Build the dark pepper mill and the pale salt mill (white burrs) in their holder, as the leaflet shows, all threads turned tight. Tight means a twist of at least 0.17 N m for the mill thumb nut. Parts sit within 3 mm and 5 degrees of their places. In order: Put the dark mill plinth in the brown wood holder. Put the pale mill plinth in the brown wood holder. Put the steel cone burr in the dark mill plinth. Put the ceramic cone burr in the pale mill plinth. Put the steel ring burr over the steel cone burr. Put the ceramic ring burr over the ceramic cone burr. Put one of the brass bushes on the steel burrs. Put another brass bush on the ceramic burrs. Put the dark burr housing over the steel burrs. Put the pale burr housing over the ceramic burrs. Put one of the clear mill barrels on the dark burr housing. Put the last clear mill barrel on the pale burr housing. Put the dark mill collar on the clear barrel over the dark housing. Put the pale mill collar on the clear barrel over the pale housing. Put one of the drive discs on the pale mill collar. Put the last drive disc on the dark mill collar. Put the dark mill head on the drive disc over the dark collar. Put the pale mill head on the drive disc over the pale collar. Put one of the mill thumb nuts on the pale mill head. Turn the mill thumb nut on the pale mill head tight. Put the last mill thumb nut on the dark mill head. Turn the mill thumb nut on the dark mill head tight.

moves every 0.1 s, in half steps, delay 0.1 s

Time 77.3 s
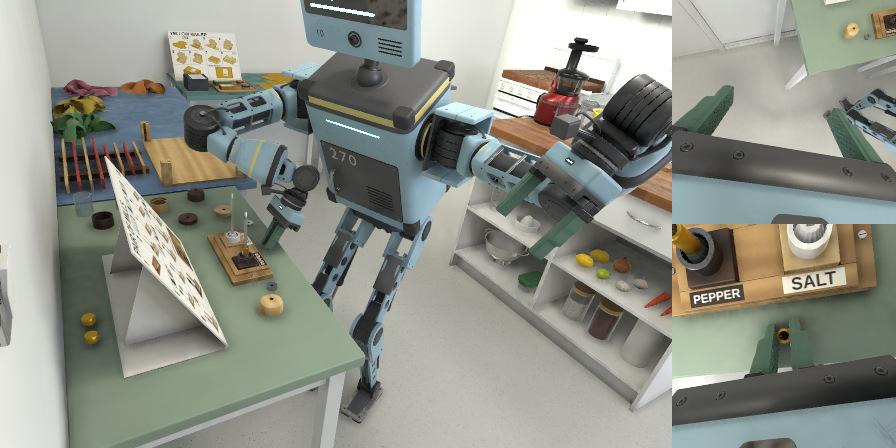C529 R472669510458587473446500584014e423601543 L574576391450586497495500600110e625582444

R488450498
R478424498e481442516
R467408498
R458398497
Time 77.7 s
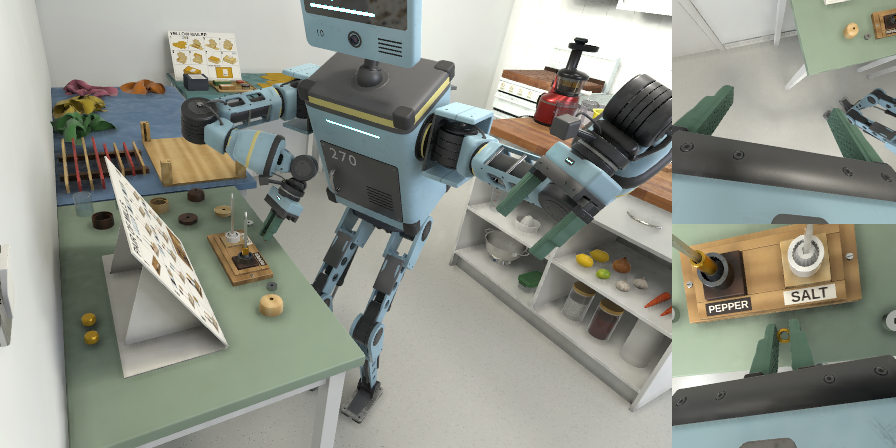C529 R469656509458587473446500584014e418590547 L574576391450586498495500600110e625582444

R454398497
R454402497e471430557
R456408498
R465428499
